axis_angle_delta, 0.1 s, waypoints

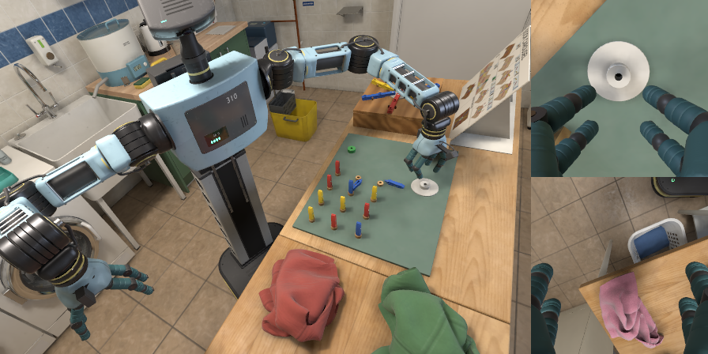R 361 -441 258, 0 0 -100, 0 100 0, 112, tips 19 -66 131, 19 66 131, -19 66 131, -19 -66 131. L 474 444 80, 0 0 -100, -32 -95 0, 40, tips 19 28 131, 19 -28 131, -19 -28 131, -19 28 131. Base. Camera 802 -257 776, -66 32 -68, 58 79 -19

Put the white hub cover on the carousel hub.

right position: 0.0 0.0 0.0; index: 0.0 0.0 0.0; middle: 0.0 0.0 0.0
left position: -0.4 0.2 -4.3; rotation: 0.28 -0.11 0.95 0.3; gripper: 4.0; index: 0.0 0.0 0.0; middle: 0.0 0.1 0.0; ring: 0.0 0.0 0.0
base: 0.0 0.0 0.0
